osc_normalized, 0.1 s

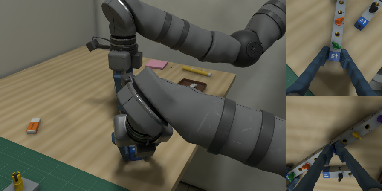R 631 -146 843, 0 0 -100, -40 -91 0, 6. L 625 25 820, 2 -59 -81, -100 -3 0, 24. Camera 686 507 1207, -14 -88 -46, -99 15 1

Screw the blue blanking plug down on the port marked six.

[0.002, -0.001, -0.002, 0.000, 0.000, 0.000, 1.00, 0.000, 0.000, 0.000, 0.000, 0.000, 0.000, 1.00]
